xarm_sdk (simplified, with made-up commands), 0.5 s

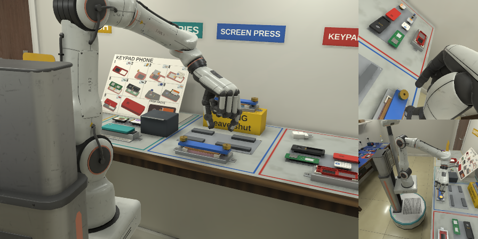R 416 -302 120, -7 -3 -100, -25 -97 5, 27, tips 21 33 176, 22 101 178, 9 62 105, -14 58 93, -30 56 84. Base. Camera -683 -430 463, 93 23 -29, 25 -97 2
arm.set_servo_cartesian([416.3, -301.9, 120.0, 177.3, 3.2, -14.4])
arm.set_gripper_position(169)
arm.move_thumb(21.1, 32.9, 176.4)
arm.move_index(21.7, 100.8, 177.6)
arm.move_middle(9.0, 61.7, 104.9)
arm.move_ring(-14.2, 57.6, 93.3)
arm.move_little(-30.1, 55.6, 84.4)
base.move(0.0, 0.0, 0.0)

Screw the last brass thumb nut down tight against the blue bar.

arm.set_servo_cartesian([419.9, -287.8, 130.5, 174.4, 8.3, 5.3])
arm.set_gripper_position(167)
arm.move_thumb(21.0, 33.1, 176.4)
arm.move_index(21.6, 100.2, 177.6)
arm.move_middle(8.8, 62.2, 104.3)
arm.move_ring(-14.1, 57.6, 93.2)
arm.move_little(-29.7, 55.7, 84.4)
base.move(0.1, -0.1, 0.0)
